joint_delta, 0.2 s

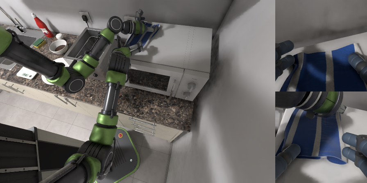R joints -49 13 99 28 -56 57, 512 286 1206, 80 51 -32, 60 -72 34, 60, tips 0 -39 145, 12 38 146, -12 38 147. L joints 22 6 106 43 -56 57, 674 408 1201, 82 44 -36, 43 -90 -11, 77, tips 0 48 145, 12 -46 147, -12 -46 147. Torso joints 824. Camera 320 -214 1669, 15 46 -87, 88 -46 -9

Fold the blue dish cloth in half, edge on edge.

R500502502491491504495t500502500i500498500m500498500 L500505511493488513501t500500500i500500500m500499500
